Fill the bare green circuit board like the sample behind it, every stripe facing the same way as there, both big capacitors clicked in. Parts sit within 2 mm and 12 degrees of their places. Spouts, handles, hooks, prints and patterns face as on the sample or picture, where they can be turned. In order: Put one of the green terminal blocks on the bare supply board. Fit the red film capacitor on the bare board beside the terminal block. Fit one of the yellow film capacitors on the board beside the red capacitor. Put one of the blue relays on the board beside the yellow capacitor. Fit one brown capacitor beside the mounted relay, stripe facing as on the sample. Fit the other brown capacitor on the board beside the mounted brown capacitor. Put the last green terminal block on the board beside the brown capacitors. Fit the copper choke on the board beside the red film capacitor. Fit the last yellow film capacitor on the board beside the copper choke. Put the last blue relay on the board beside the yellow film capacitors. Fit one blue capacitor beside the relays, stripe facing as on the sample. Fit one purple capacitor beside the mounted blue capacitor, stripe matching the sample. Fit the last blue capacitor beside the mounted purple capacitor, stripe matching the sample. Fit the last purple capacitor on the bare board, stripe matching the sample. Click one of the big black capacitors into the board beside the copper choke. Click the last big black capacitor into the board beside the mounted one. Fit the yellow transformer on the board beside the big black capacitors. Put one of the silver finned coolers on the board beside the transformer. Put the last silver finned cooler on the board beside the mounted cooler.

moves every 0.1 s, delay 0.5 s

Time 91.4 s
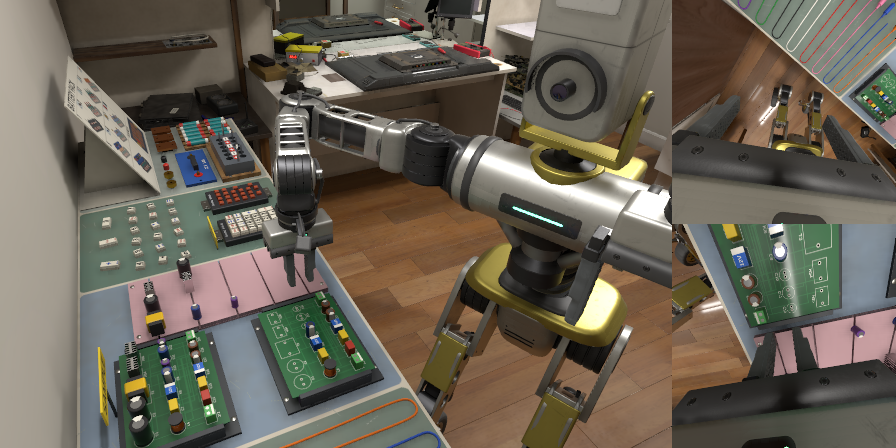C534 R483646416500600499409500459023e481596485 L567581318500600500425500566110e637542320

R495510521
R497509510
R499505503
R500502501
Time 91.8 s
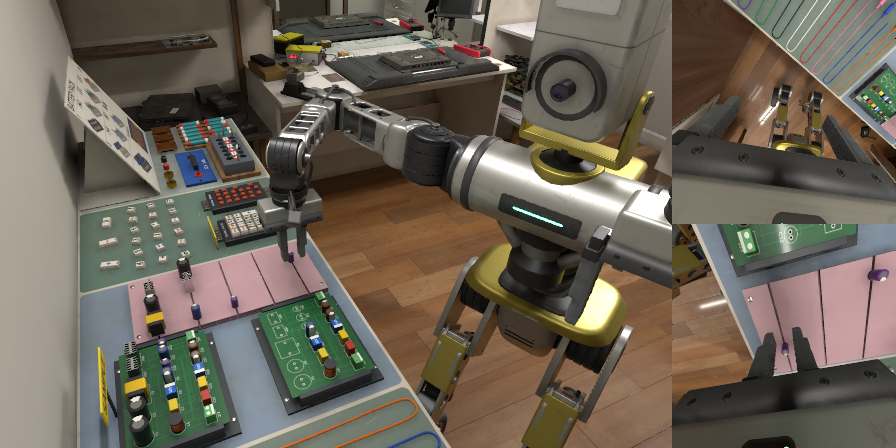C534 R479648436500600499409500459023e499599503 L567581318500600500425500566110e637542320

hold
hold
R500506500
R500513500
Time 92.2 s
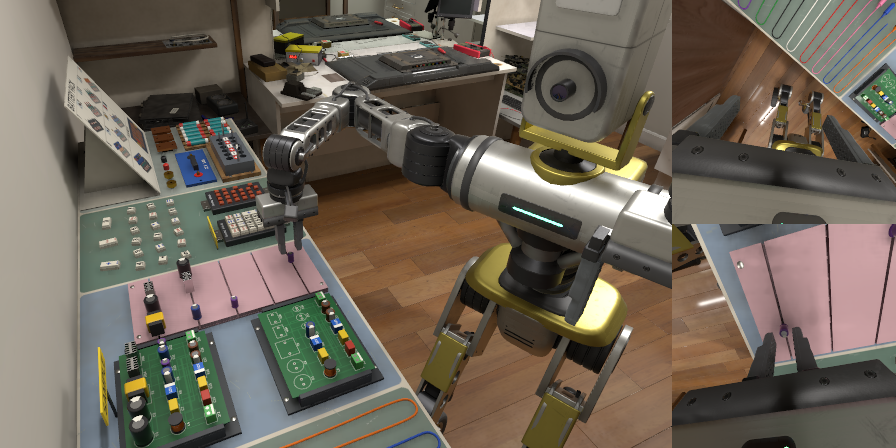C534 R477652444500600500409500459023e508599509 L567581318500600500425500566110e637542320

R500514500
R500510500e500502500
R500505500e501503501
hold
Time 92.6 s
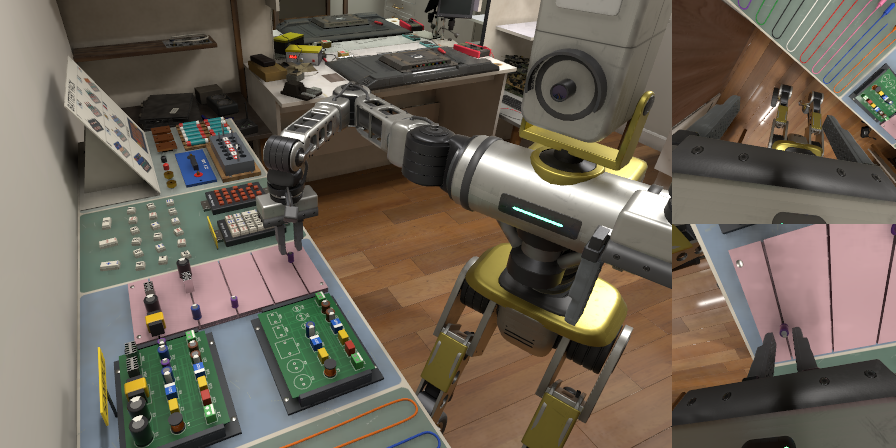C534 R477652444500600500409500459023e509599509 L567581318500600500425500566110e637542320

hold
R500501500500500500477
hold
R500500500
